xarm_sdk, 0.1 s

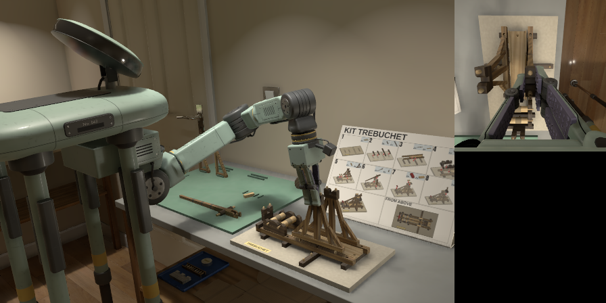R 428 -469 1002, 0 -17 -99, -100 0 0, 13. Base. Camera -460 -1110 1454, 65 71 -28, 71 -69 -8
arm.set_servo_cartesian([427.7, -468.5, 1001.7, 179.8, -9.9, -89.9])
arm.set_gripper_position(93)
base.move(0.0, 0.0, 0.0)

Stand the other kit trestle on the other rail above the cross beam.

arm.set_servo_cartesian([427.1, -467.3, 999.7, 179.7, -9.9, -89.8])
arm.set_gripper_position(2)
base.move(0.1, 0.0, 0.0)
